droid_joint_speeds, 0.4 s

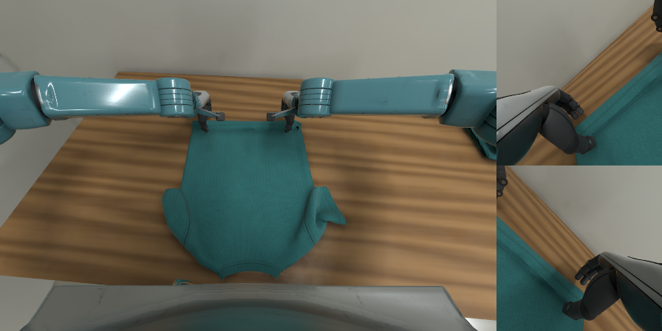R joints 98 32 -105 101 38 -65 87, 603 -120 38, 11 0 -99, 99 0 11, 47, tips 15 15 124, 21 78 125, 4 77 125. L joints 98 34 -105 102 38 -65 87, 603 132 38, 11 0 -99, -99 0 -11, 47, tips 16 -16 124, 21 -78 126, 4 -78 125. Torso joints 225. Base. Head 0 58. Camera 172 0 464, 53 0 -85, 0 -100 0

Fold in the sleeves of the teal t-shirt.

[-0.12, -0.02, -0.04, 0.12, -0.47, -0.11, 0.29, 0.51, 0.000, 0.000, 0.000, 0.000, 0.000, 0.000, 0.000, 0.000, 0.000, -0.13, -0.02, -0.03, 0.13, -0.48, -0.12, 0.29, 0.51, 0.000, 0.000, 0.000, 0.000, 0.000, 0.000, 0.000, 0.000, 0.000, 0.000, 0.000, 0.000, 0.000, 0.00, 0.00]
